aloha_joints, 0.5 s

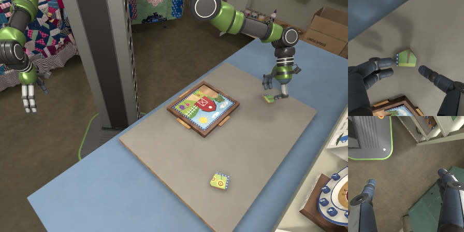R joints -8 -30 110 1 -106 1, 237 -195 834, 24 4 -97, 96 12 24, 126, tips 0 -75 146, 12 74 147, -12 74 147. L joints 91 29 48 41 -71 92, 135 777 855, 0 0 -100, 96 26 0, 47, tips 0 33 130, 12 -31 131, -12 -31 131. Torso joints 766. Base. Camera 848 351 1496, -65 1 -76, -4 100 5
[1.594, 0.502, 0.830, 0.720, -1.232, 1.599, 0.37, 0.000, 0.033, 0.130, 0.012, -0.031, 0.131, -0.012, -0.031, 0.131, -0.141, -0.530, 1.924, 0.015, -1.848, 0.018, 1.00, 0.000, -0.075, 0.146, 0.012, 0.074, 0.147, -0.012, 0.074, 0.147, 0.766, 0.000, 0.000, 0.000]

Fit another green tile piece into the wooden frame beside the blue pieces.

[1.597, 0.556, 0.649, 0.755, -1.135, 1.513, 0.37, 0.000, 0.033, 0.130, 0.012, -0.031, 0.131, -0.012, -0.031, 0.130, -0.141, -0.530, 1.924, 0.015, -1.848, 0.017, 1.00, 0.000, -0.075, 0.146, 0.012, 0.074, 0.147, -0.012, 0.074, 0.147, 0.766, 0.000, 0.000, 0.000]
